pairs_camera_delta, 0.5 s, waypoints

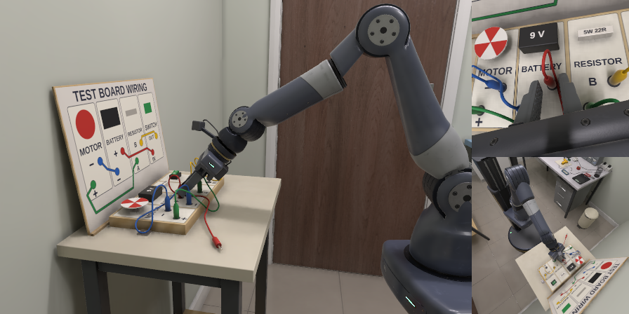R -127 79 868, -69 70 19, 1 -25 97, 26. Base. Camera 349, 1 -97 -26

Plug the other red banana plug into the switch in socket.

position x=+39 y=-33 z=-23 rotation rx=-10.4 ry=+4.3 rz=-2.3 | base forward=+0 left=+0 turn_left=+0.0
